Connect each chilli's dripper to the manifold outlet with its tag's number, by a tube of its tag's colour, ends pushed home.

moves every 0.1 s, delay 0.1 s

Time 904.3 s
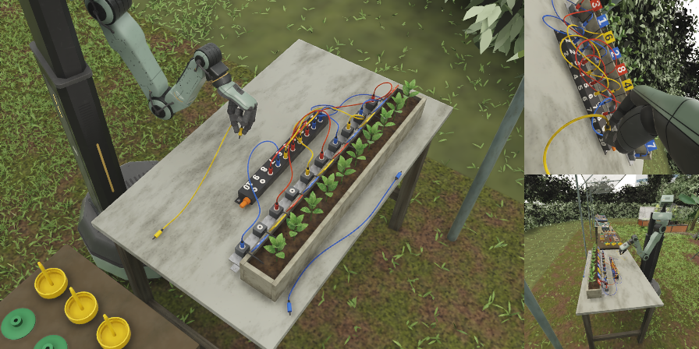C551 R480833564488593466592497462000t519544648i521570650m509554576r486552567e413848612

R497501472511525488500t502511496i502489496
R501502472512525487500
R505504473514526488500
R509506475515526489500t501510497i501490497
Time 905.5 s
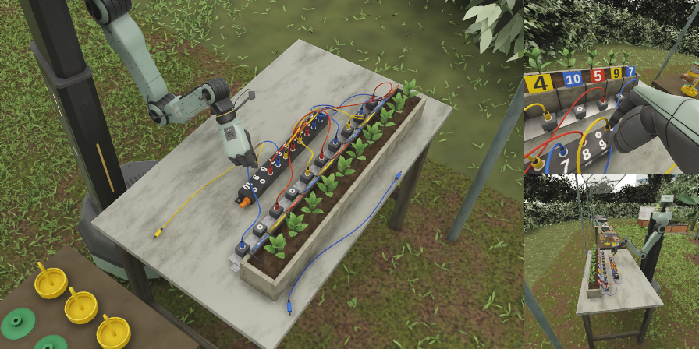C551 R494844537545589501499501400000t520544648i522570650m509554575r486552567e410849607

R507523496499508493500
R503520498
R501510500t501508498i501493498
Rt501505499i501496499
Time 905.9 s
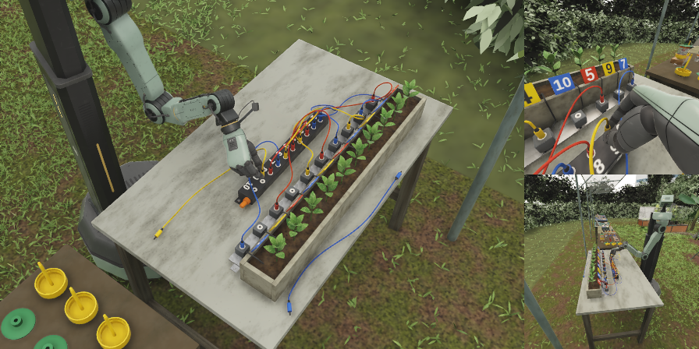C551 R497853535553585495489501401000t520544648i522570650m509554575r486552567e406851611

Rm500500502r500500501
Rr500499502
Ri500495498m500499502
hold
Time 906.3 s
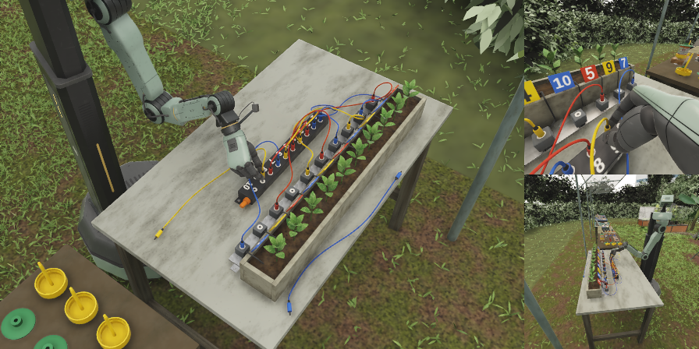C551 R497853535553585495489501401000t520544648i522571650m509554577r487551569e406851611

hold
hold
hold
hold
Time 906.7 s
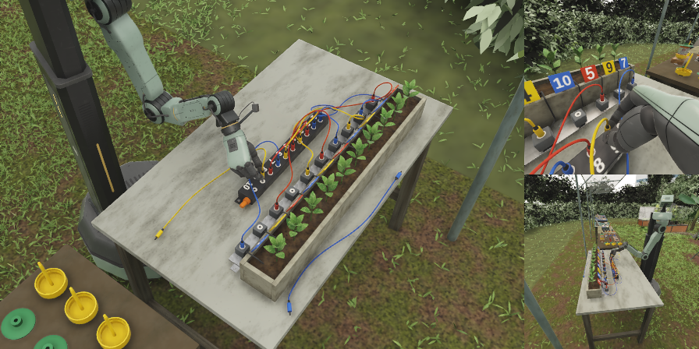C551 R497853535553585495489501401000t520544648i521571650m509553578r487551569e406851611

hold
hold
hold
hold
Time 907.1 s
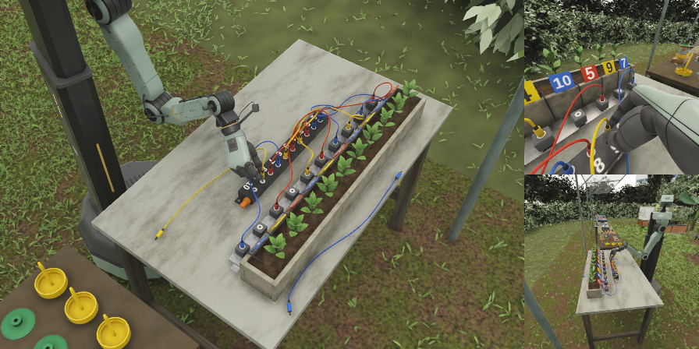C551 R497853535553585495489501401000t520544648i521571650m509553578r487551569e406851611

hold
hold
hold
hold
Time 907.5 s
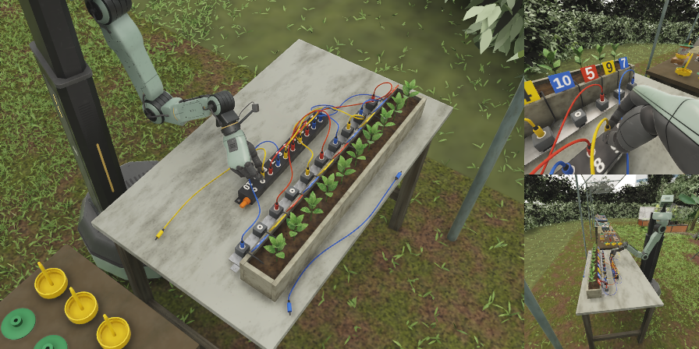C551 R497853535553585495489501401000t520544648i521571650m509553578r487551569e406851611

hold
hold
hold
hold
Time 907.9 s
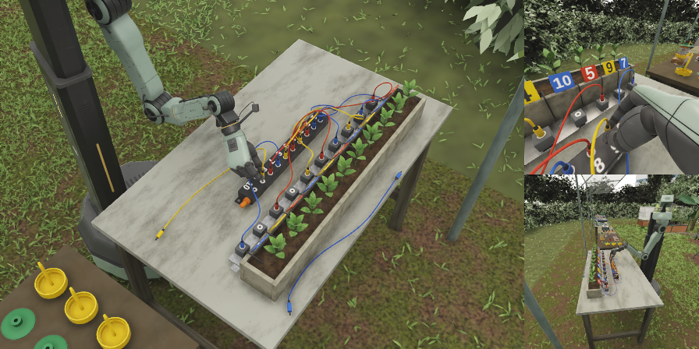C551 R497853535553585495489501401000t520544648i521571650m509553578r487551569e406851611

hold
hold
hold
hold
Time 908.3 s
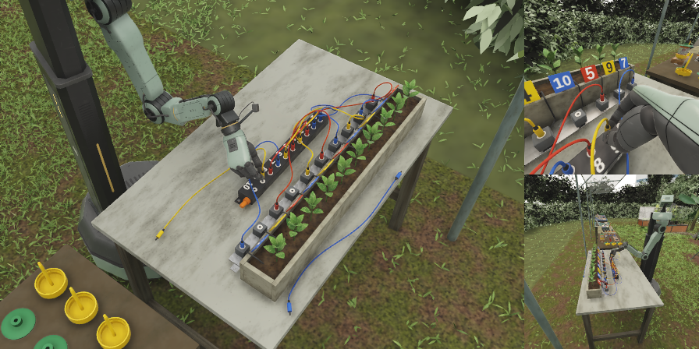C551 R497853535553585495489501401000t520544648i521571650m509553578r487551569e406851611

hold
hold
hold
R500501499502500500500
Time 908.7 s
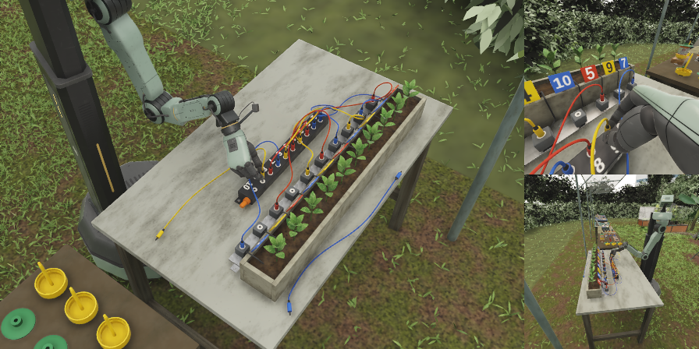C551 R497853535553585495489501401000t520544648i521571650m509553578r487551569e406851611

R500502499503500500500
R500503499503500500500
R500503499503500500500
R500504499
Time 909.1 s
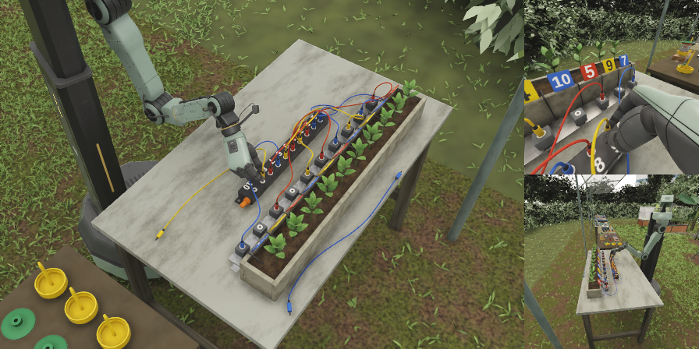C551 R498854535553585499489505401000t520544648i521571650m509553578r487551569e407850609

R500505500501500500500
R500505501
R500504501
Rt500506498
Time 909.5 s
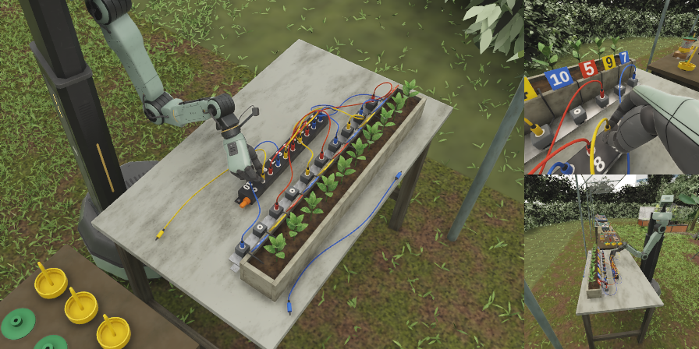C551 R498856535553585500489507401000t520543648i521570650m509553578r487551569e406850610

Rt500508497i501494498
Rt500509497i501493498m500501499r500501499
Rt500510497i501491498
Rt501511496i502489497m500501498
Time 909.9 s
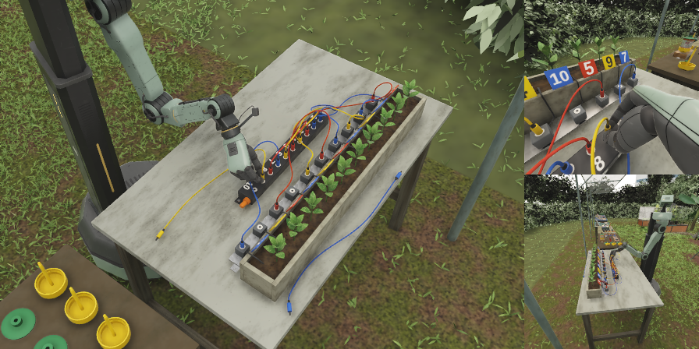C551 R498856535553585500489507401000t520544648i521571650m509554577r486551569e406850610

Rt501512496i502488496r500500499
Rt502515495i503485495
R500504500t502517494i503483494
R500505500
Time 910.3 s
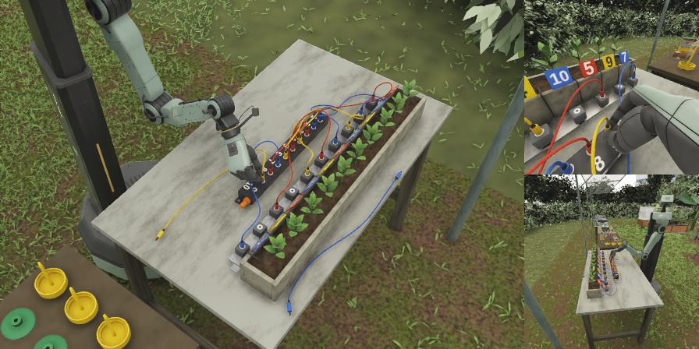C551 R498856535553585500489506401000t520545648i522570650m509554576r487551568e406850610

R500506500t501517494i502483494
R500507500
hold
hold
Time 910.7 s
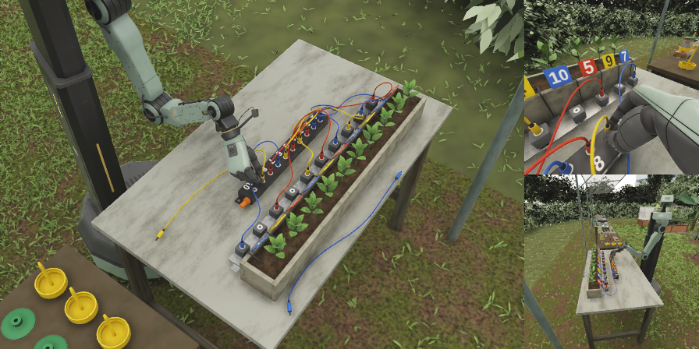C551 R497857535554584499489506401000t520545648i522570650m509554576r487551568e406851610

R501505501
hold
R501504501
R501502501
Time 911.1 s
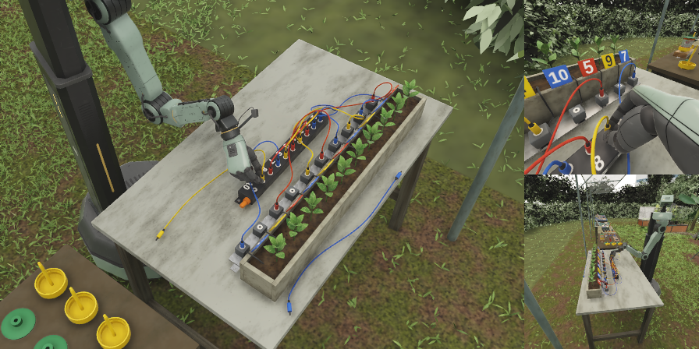C551 R497857535554584499489506401000t520545648i521570650m509554576r487551568e406851610

R501499501t501513496i502487496
R501499500t501504499i501495499
Rt500499500i500500499
Ri500500499
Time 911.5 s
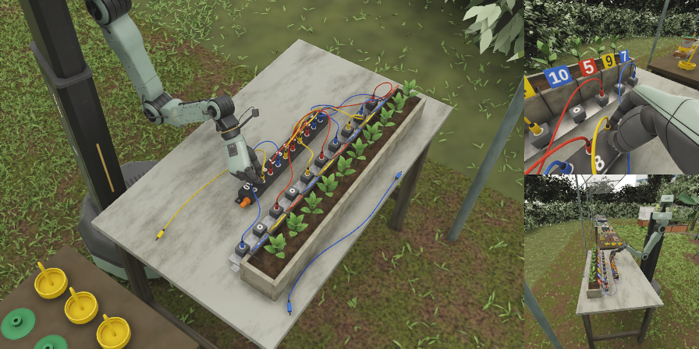C551 R497857535553585500489507401000t520544648i521571650m509554576r487551568e406850610

Rt500499500i500501500
hold
R501499500t501499500i500501500
R502494501498500501500
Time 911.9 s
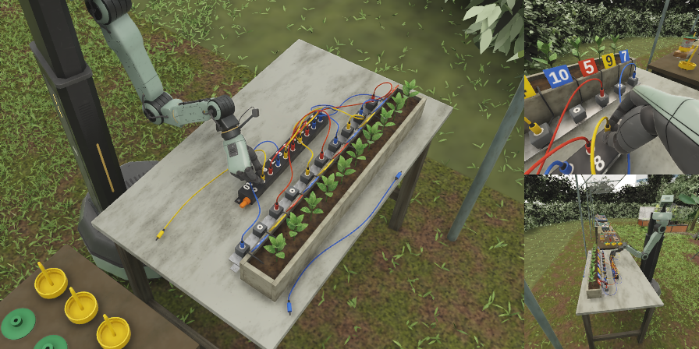C551 R498856535553585499489506401002t520542648i521573650m509554576r487551568e406850610

R502490501497500502500
R502488500496500503500
R502489500496500502500
R502493500498500501500m500500501r500499501
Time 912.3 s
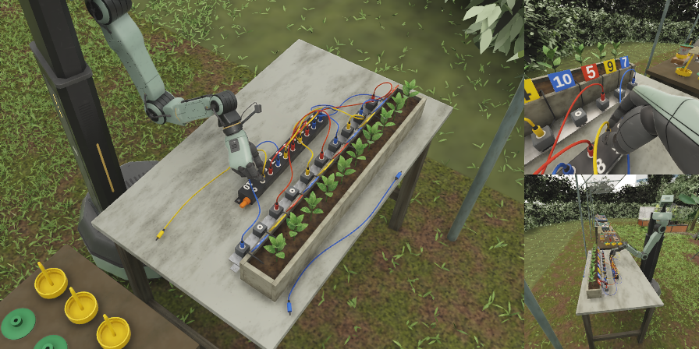C551 R499851535550586495489500401002t520542648i521573650m509554576r487551568e409849609

Rt500498500m500498505r500498506
R500500500t499497500m500496507r500497508
Rt499499501i500499500m499499513r500498511
Rt499503500i500496500
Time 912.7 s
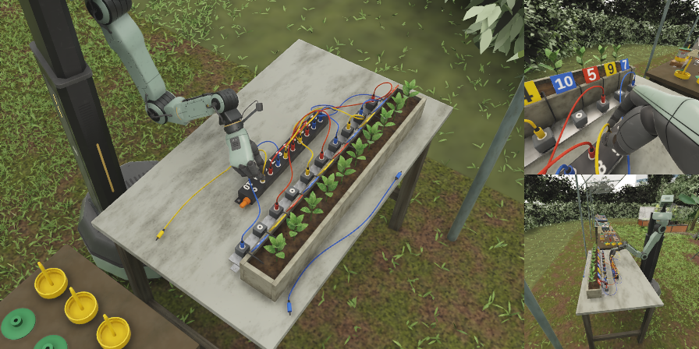C551 R499851535550586495489500401003t520540649i521573650m508551586r487548578e409849609

hold
Rt500504500i500496500
Rt500502499i500498499m500500499r500500499
Rt501508498i501492498m500500497r500501497
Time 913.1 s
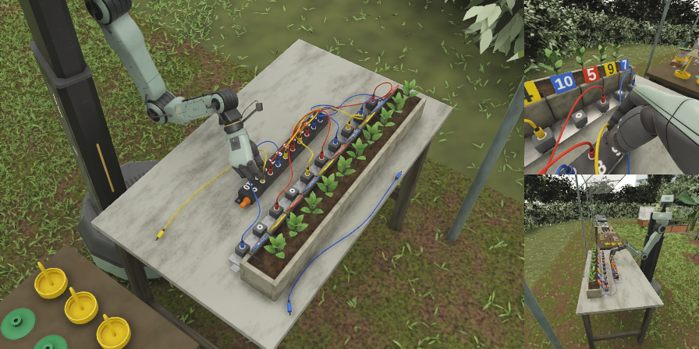C551 R499851535550586495489500401000t520544648i522569650m508553590r487548580e409849609

Rt501514495i502486495m500499496r500500496
Rt502517494i503483493m500500496r500500496
Rm500500496r500500497
R500502500i503485494m500500496r500500497
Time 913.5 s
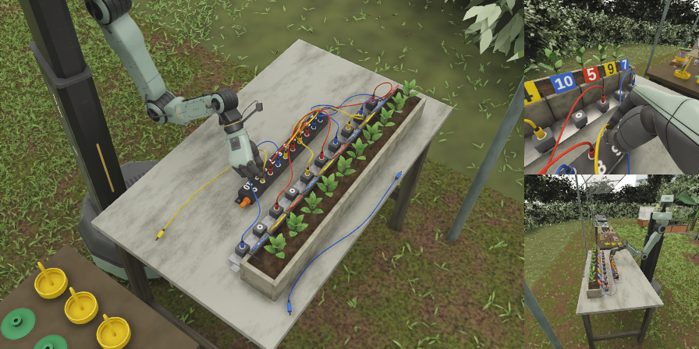C551 R499851535550586495489501401000t520546647i522566649m508553585r487548575e409849609

R499505500m500500496r500500497
R499507501m500500496r500501497
R499509501m500500496r500501497
R500512500500500501500
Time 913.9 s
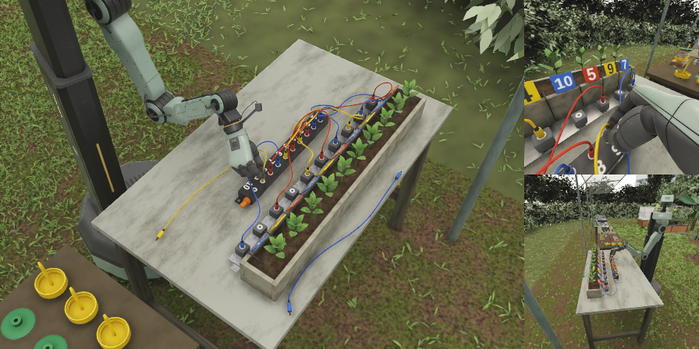C551 R498852535551586494489500401000t521547647i523566649m508553579r487549571e408850610

R500513500m500500497r500501497
R499515501
R499514501m500501498r500501498
Rm500501498r500501498
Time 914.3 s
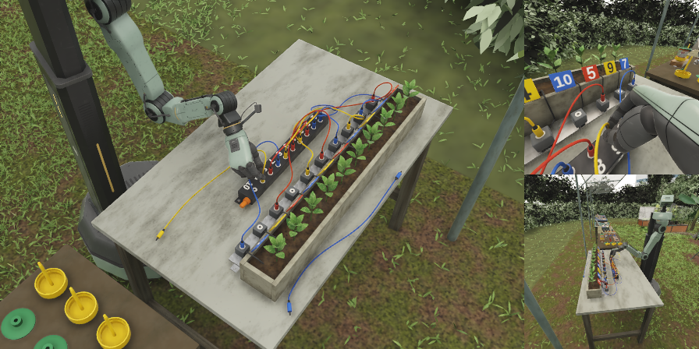C551 R498853535551586494489499401000t521547647i523566649m508553577r486550569e407850611

hold
hold
R500515500
R499518500
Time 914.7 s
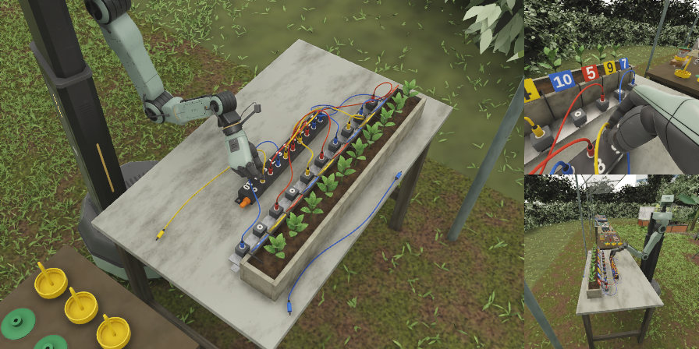C551 R498854535551585493489499401000t521547647i523566649m508554576r486551567e407850611

R500518500
R502515499
hold
R503515501
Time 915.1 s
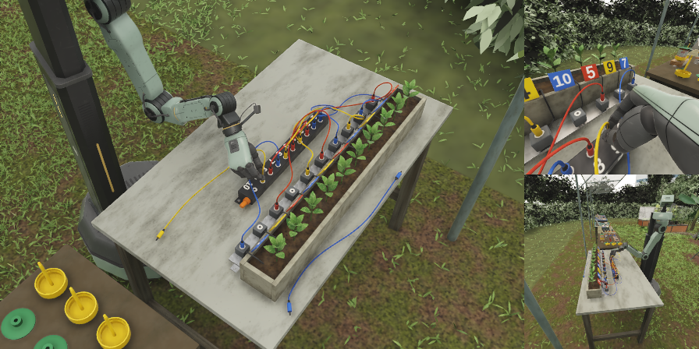C551 R498854535552585493489499401000t522546647i523566649m508554576r486551567e407850611

R502515501
R501515502
R501515501
R501515500
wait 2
R503507500t500520493i502481492
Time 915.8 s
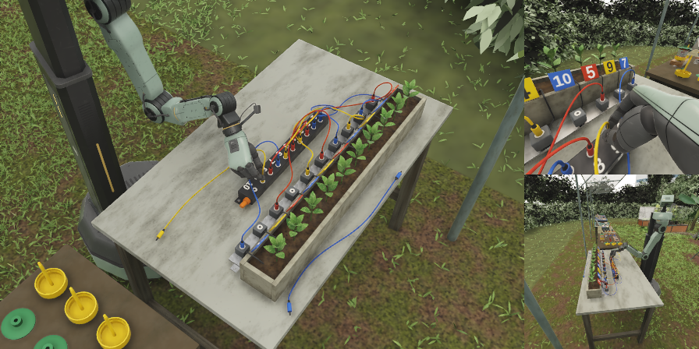C551 R498854535552585493489499401000t522546647i523566649m508554576r486551567e407850611

R503501500i502480492r500501500
R503499500
R502499500i504481492
Rt502513495i503487495m500500502r500499503
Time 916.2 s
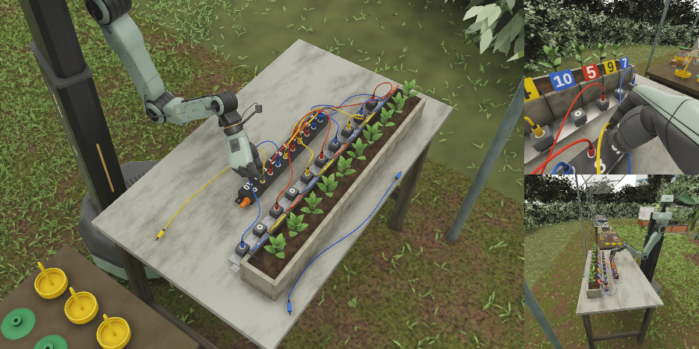C551 R499853535550586494489500401000t520547648i522567649m508554575r486552567e408850610

Rt501501499i501498499m500499508r500497508
Rt499493501i498506501m500497510r500498507
Rt499492501i498507501m500499508r500497509
Rt500492501i498507500r500499506
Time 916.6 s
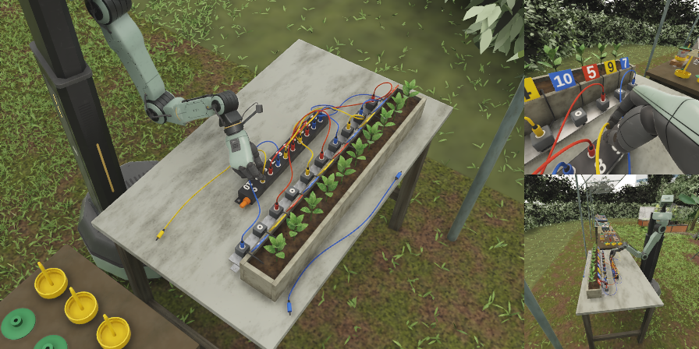C551 R499853535550586494489500401000t520543648i522569650m508551584r487549574e408850610

Rt500496501i499503500m500500503
Rt500499500m500500503
R498499501i500501500
R490494503m500501502
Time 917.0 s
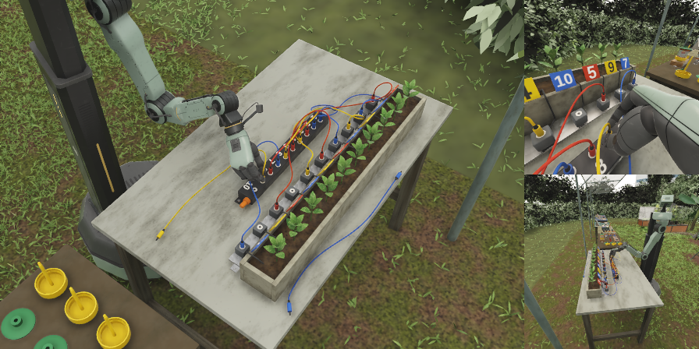C551 R499853535550586494489500401006t519538649i521574650m508552588r487548579e408850610

R482487506
R475480513
R472475519500499502500
R469475515501493510500
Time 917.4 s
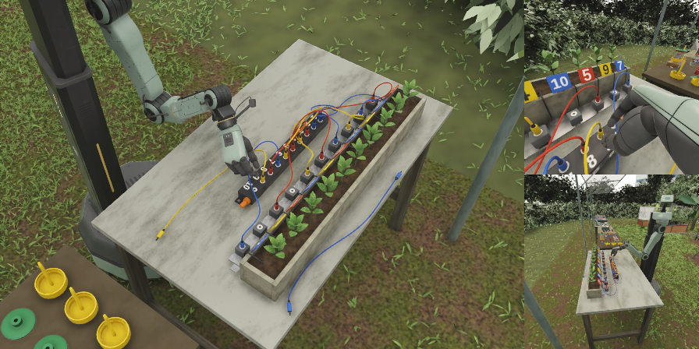C551 R490846539550587494489500401006t519538648i521575650m508552589r487548579e404851612

R466479505501486518500
R466488490500483522500
R466497477498482524500
R468504471497481525500
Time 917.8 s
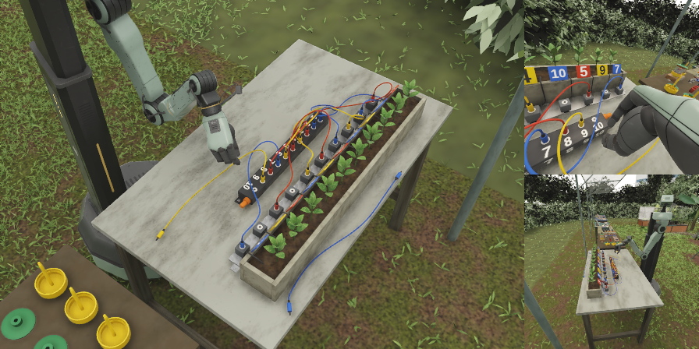C551 R474840539526597501509499400006t519538648i521575650m508552589r487548579e408848604

R470507469495481525500
R471508469492482523500
R471509469490482522500
R471510471489482522500
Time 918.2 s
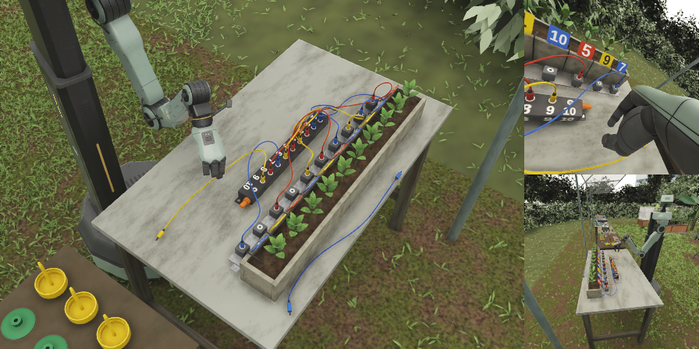C551 R457843523486599492541499409006t519538648i521575650m508552589r487548579e407847598

R470510471488482521500
R469511472486482520500
R469512473484482519500
R468512473483482518500
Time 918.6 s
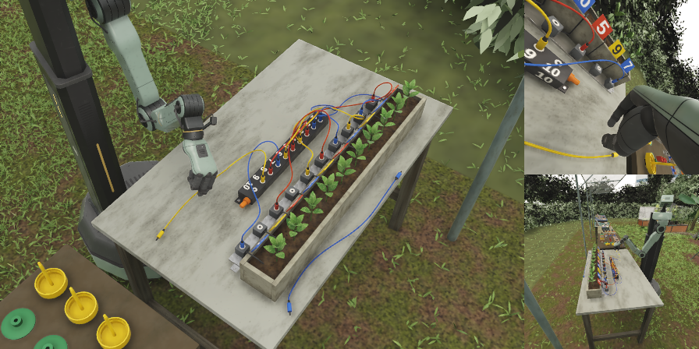C551 R444847511464588470562498422007t519538648i521575650m508552589r487548579e400850602

R467512473482482517500
R468513474481482515500
R469514475480483513500
R471515477483485510500
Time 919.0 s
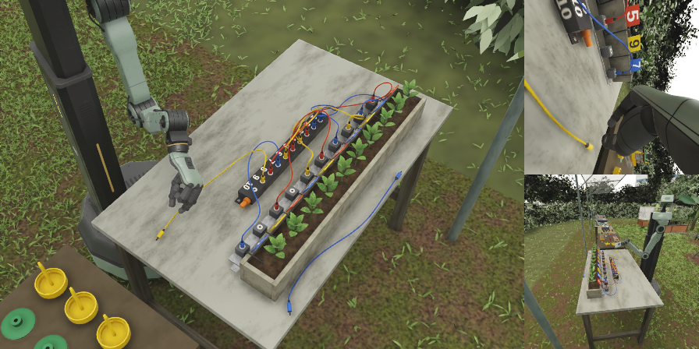C551 R430852497457566438581498442007t519538648i521575650m508552589r487548579e387855612

R475516480487488507500
R483518486492494503500
R490519492496498501500
R496512497
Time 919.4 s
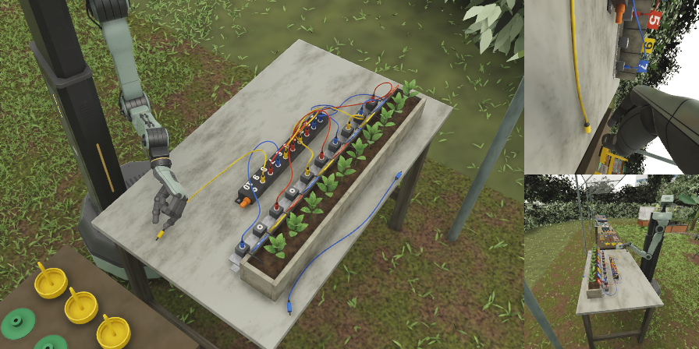C551 R420859489461551423589498454007t519538648i521575650m508552589r487548579e382856619

R500504500
hold
hold
R500506500
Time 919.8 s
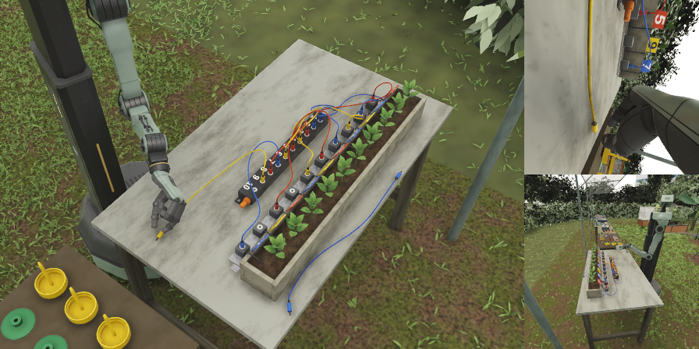C551 R420861488461550422589498454007t519538648i521575650m508552589r487548579e382856619

R500513500
R500515500
R501514500
R500513500
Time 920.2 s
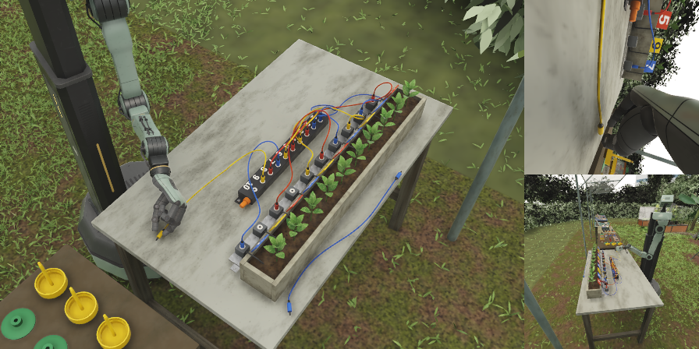C551 R420866488461550422589498454007t519538648i521575650m508552589r487548579e381857620

R500510500t500501500
R500506500t500503500i500496500
Rt501503499i500498499m500500499
Rt501507498i501493498m500500497r500500497
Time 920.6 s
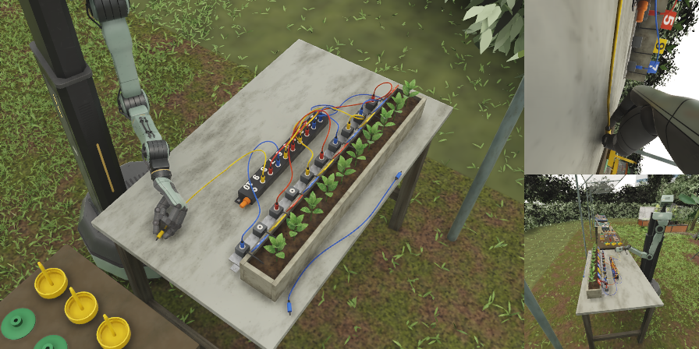C551 R420868488462549422589497454005t519539648i521574650m508552589r487548579e381857621

R500504500501500500500t502510497i502490497m500500496r500500496
Rm500500496
R499504501m500500496r500500497
R499503501m500500496r500500497
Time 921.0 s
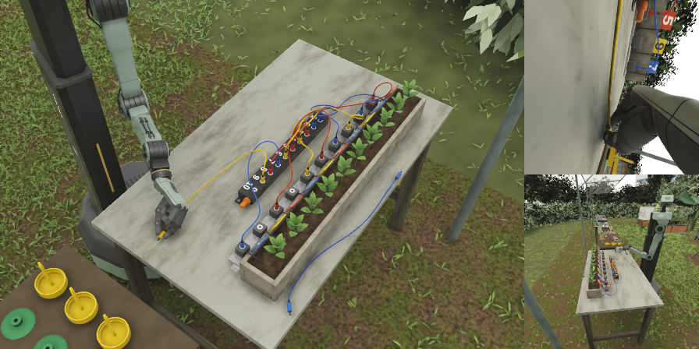C551 R420868488462549422589496454000t520545647i521573649m508553585r487548576e381857621

R499501501m500500496r500500497
R499498501t500504499m500500496r500501497
R499494500m500500496r500501497
R500489500t500503499i501494498r500501497
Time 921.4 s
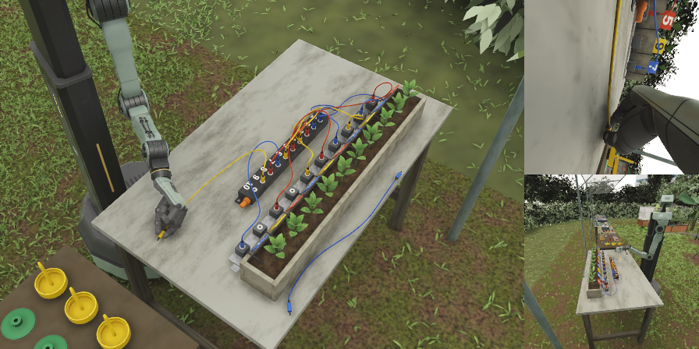C551 R420868488462550422589497454000t520544647i522571649m508553580r487549572e381857621

R500485500t500501500i500498499m500501497r500501497
R500483500t500500501i500499500m500500499r500501499
R500483500t500501500m500500501r500501501
R500489500m500499502r500500502
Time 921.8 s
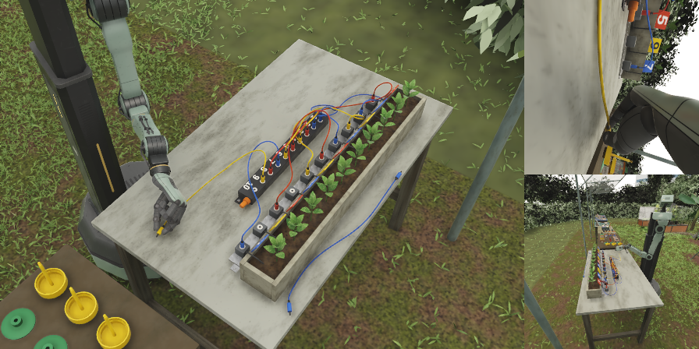C551 R420861488462550422589497454001t519543648i522572649m508553577r486550569e382856619

Rt500503499i500497499m500500502
Rm500500502
Rr500500501
R502499500
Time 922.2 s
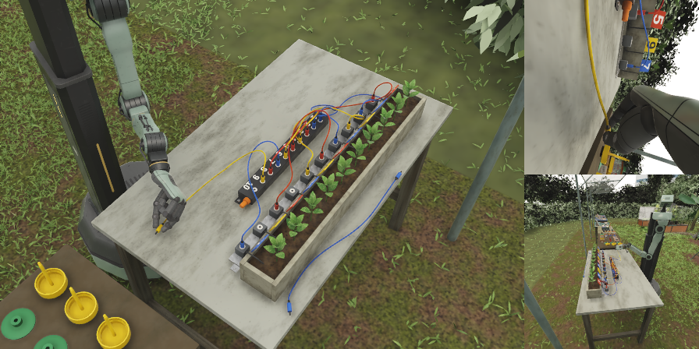C551 R420860488462550422589497454000t519543648i521571649m508553580r487550571e382856619

R513493500502503498500t501504499
R524486500506506497500m500500499r500500499
R530482499512513494500i501496499
R530481498516519490500t501506499i501494499m500501498r500501498
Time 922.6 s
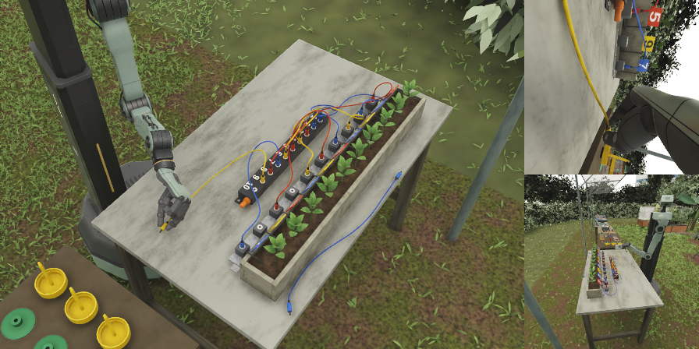C551 R427856488458556429585497448000t520544648i521572649m508553580r486550571e388854610

R530480497518522486500t501507498i501492498m500501497r500501498
R530481497518522484500t501508498i501492498r500501498
R530482498516522483500t500509497i501491497m500500498
R530484498515522482500t501510497i502490497r500500499
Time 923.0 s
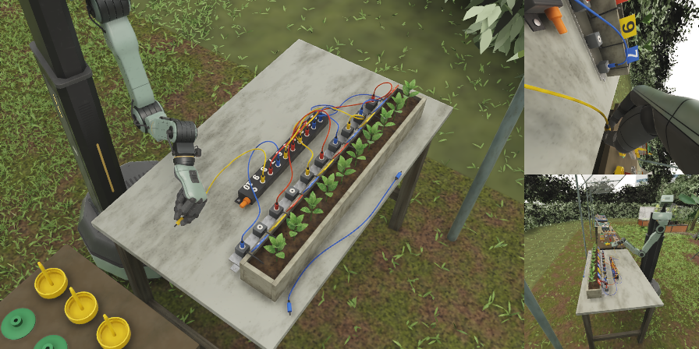C551 R442848489456583466560498420000t520544648i521571650m508554577r486551569e405844590

R530488499514522481500t501511497m500500499r500500499
R530490499512522479500
R529494499509522478500i501489497
R529497500507522478500
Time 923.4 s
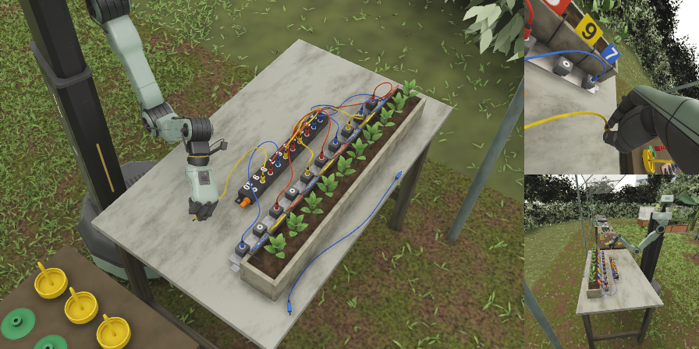C551 R455844489475596492533500406000t520545648i522571650m508554576r486551568e414834579

R529500501505522477500
R529502502503522477500
R529504503501522477500
R528505503500522476500
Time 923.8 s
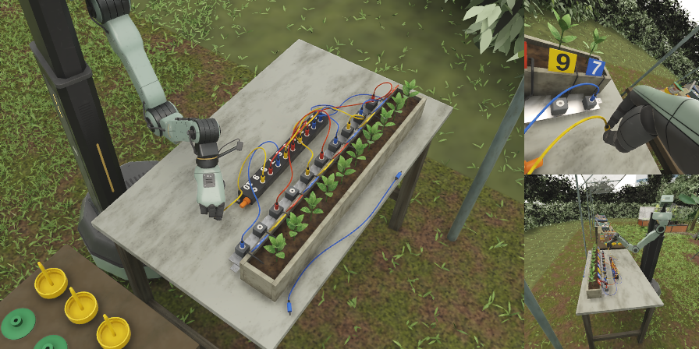C551 R471845490512599501495502400000t519545648i521571650m508554576r486551568e416833579

R528507503498522476500
R529508502496522477500
R530509501494521479500
R531510500494518482500
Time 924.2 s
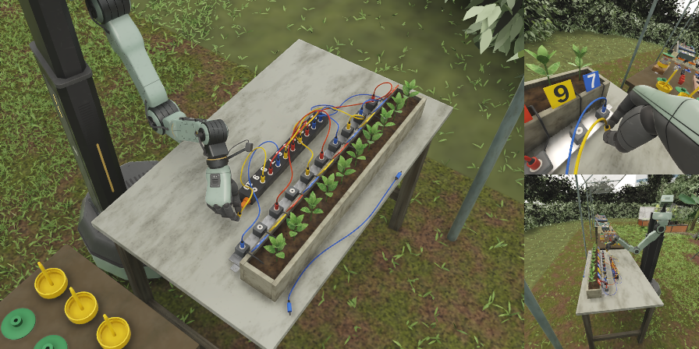C551 R485848490544589487464504407000t519545648i521571650m508554576r486551568e417837586

R528509498496511489500
R523508496t502510497i502490497
R514504497t502511496i502489496
Ri502487496
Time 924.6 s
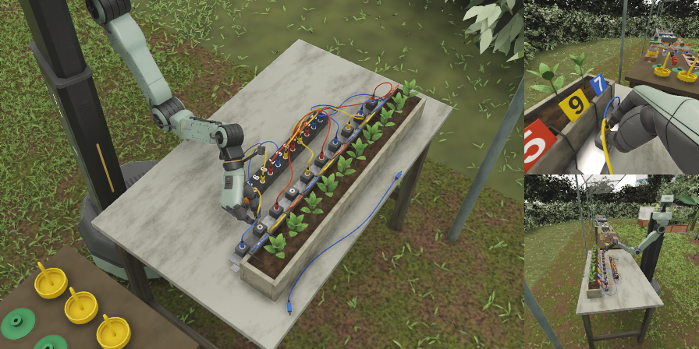C551 R495851489550584479455504411000t519545648i522571650m508554576r486551568e421836587

Rt501509498i501489497
Rt501505499i501493498
Rt501504499i501495498m500500501
Rt501505498i501494498m500500502r500500501
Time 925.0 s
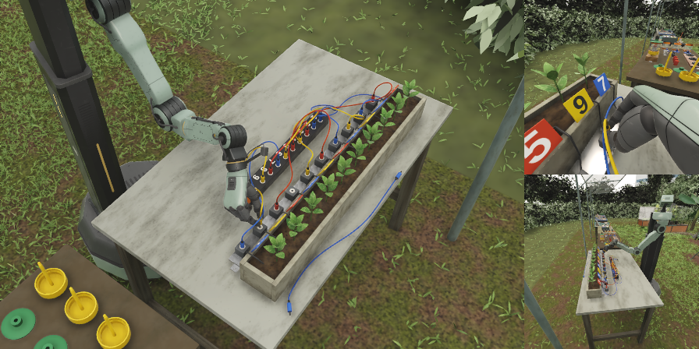C551 R496851489550584479455504411000t519544649i522570650m508554576r486551568e421836587

Rt501506498
R499501499502500497500
R499503498505500495500
R499505499504500496500
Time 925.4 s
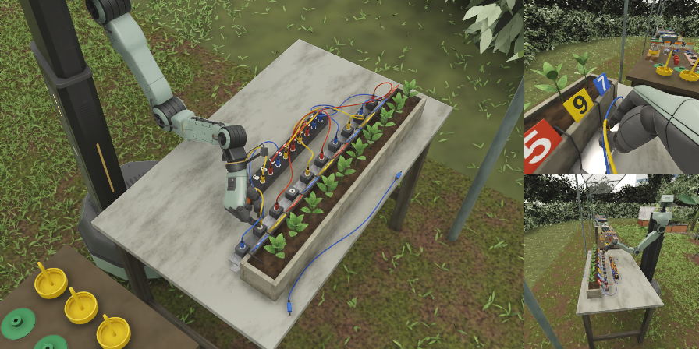C551 R496852489554582482456509411000t519544648i522570650m508554578r486551569e420836586

R499505500502500498500
R500504500
R500503500
R500503500
